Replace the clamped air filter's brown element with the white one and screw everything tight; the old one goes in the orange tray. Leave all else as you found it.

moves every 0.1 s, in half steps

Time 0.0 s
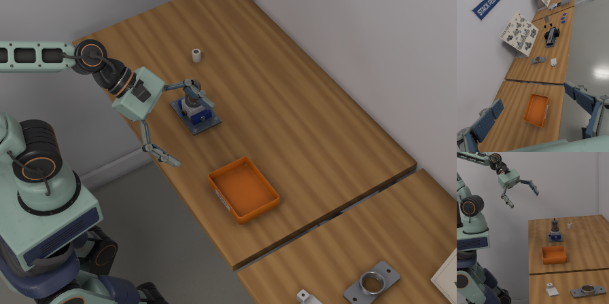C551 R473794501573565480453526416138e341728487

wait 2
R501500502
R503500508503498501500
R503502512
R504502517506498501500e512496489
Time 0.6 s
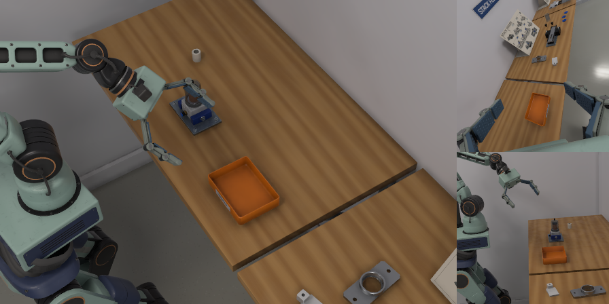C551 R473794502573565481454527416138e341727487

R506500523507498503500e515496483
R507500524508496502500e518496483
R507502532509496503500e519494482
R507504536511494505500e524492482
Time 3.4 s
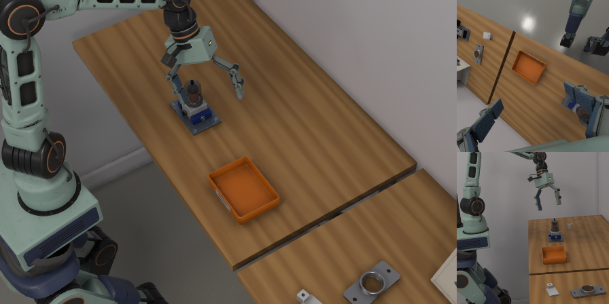C551 R480814547527594478411533530138e393717517

R489506548524566493500e515504514
R490506546524566493500e513504515
R485508546523566494500e510504518
R485508546521564495500e510506518
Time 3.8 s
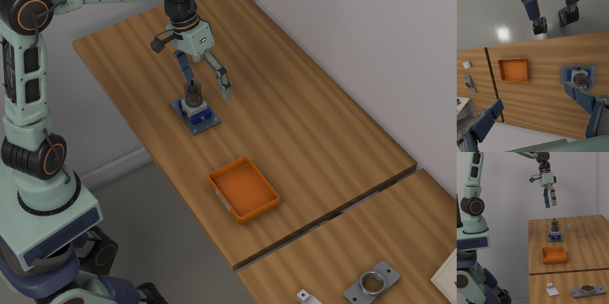C551 R478815558522596482440528575138e396719521

R485506546521562495500e510506515
R484508544521562498500e512504514
R485506542519560499500e512504514
R485508542517558500500e512506514
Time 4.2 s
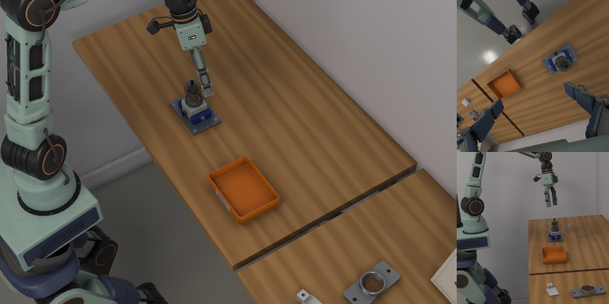C551 R475817567517598487478517596138e398720524

R484508540516554502500e512506514
R484506537514552503500e511506512
R484506537511550502500e511506512
R485506534511548502500e509506510
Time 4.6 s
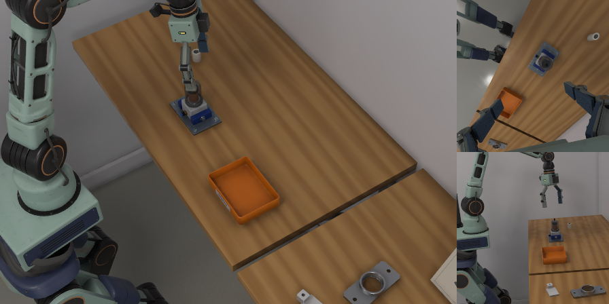C551 R471818577511599492523506597138e400721527

R485504532509546503500e508504509
R484504530511542505500e508504509
R486504529508538504500e508504509
R488504525508536504500e509504506
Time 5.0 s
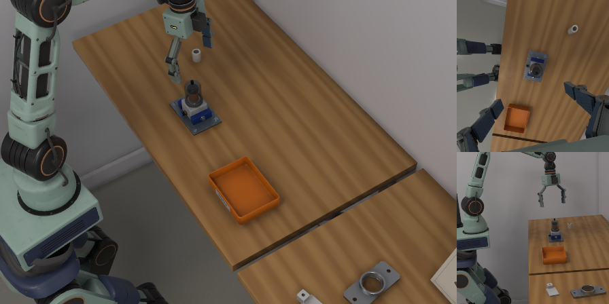C551 R467819583506600495554501584138e402722530

R490502524505532504500e508504504
R490502521505528504500
R491502518505524504500
R493502514502520503500
